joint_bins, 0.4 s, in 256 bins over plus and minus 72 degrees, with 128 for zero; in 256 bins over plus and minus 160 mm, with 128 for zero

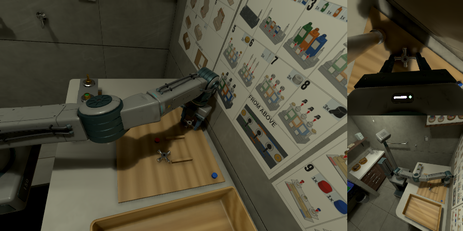R joints -162 -77 -101 45 -73 92 -11, 753 48 906, -1 0 -100, 61 -79 0, 59. Torso joints 479. Base. Camera 447 -379 1432, 33 63 -70, 94 -28 19

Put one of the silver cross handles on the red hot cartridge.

129 130 129 129 129 130 128 123 128 128 128 128
